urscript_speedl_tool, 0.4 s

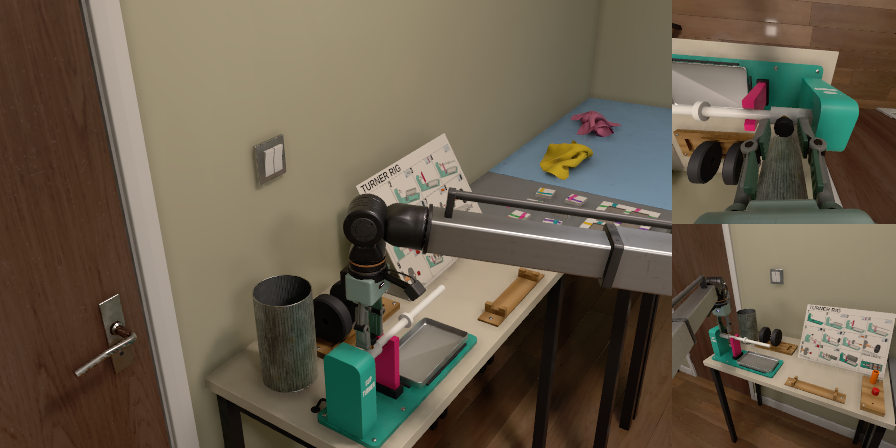R 25 740 1029, 0 100 0, -52 0 -86, 35. Camera 915, -2 45 89, 100 5 0

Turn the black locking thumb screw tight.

speedl(in_tool([0.000, 0.000, -0.001, 0.00, 0.00, 0.41]), a=5)
rq_move(211)
